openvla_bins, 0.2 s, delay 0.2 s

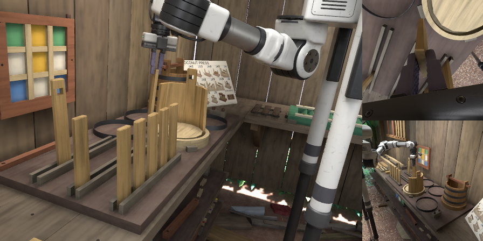R -88 -171 1016, -15 95 26, 94 6 33, 12. Base. Camera 430, 10 -95 -29

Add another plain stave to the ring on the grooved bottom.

129 127 149 125 156 136 0 128 128 128
